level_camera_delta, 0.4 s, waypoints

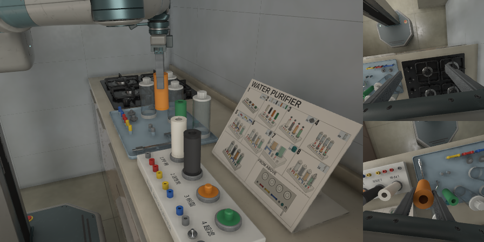R -74 275 947, 0 100 0, -2 0 100, 48. L -472 81 1530, 0 100 0, -38 0 92, 128. Base. Camera 532, 0 40 91, 100 1 0

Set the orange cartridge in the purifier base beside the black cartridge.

R563454350499502500494 L500500500500500500500 B500500500
